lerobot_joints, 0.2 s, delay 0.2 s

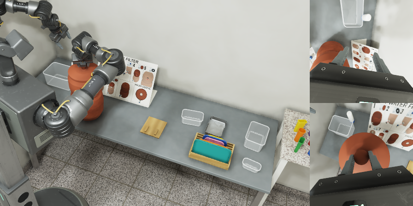R joints 102 -2 -91 90 -65 -10 -47, 547 131 392, 35 40 -85, 76 -65 0, 42. L joints 127 41 -123 105 -67 0 -113, 601 342 428, 42 6 -91, 90 9 42, 72. Torso joints 815. Base. Camera -433 -1054 1523, 60 41 -68, 61 -79 6
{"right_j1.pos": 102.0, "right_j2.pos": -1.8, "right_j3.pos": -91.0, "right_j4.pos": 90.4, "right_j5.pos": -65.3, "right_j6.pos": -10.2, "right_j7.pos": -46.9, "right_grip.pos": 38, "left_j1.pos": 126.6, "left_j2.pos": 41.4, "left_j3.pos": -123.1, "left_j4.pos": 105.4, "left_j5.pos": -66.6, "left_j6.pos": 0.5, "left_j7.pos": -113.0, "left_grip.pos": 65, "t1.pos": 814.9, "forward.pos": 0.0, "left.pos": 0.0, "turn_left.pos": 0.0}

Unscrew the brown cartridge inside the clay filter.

{"right_j1.pos": 104.4, "right_j2.pos": -1.6, "right_j3.pos": -89.4, "right_j4.pos": 90.5, "right_j5.pos": -67.1, "right_j6.pos": -8.1, "right_j7.pos": -45.7, "right_grip.pos": 29, "left_j1.pos": 126.7, "left_j2.pos": 40.8, "left_j3.pos": -122.8, "left_j4.pos": 105.8, "left_j5.pos": -67.0, "left_j6.pos": 1.0, "left_j7.pos": -112.5, "left_grip.pos": 65, "t1.pos": 815.0, "forward.pos": 0.0, "left.pos": 0.0, "turn_left.pos": 0.0}
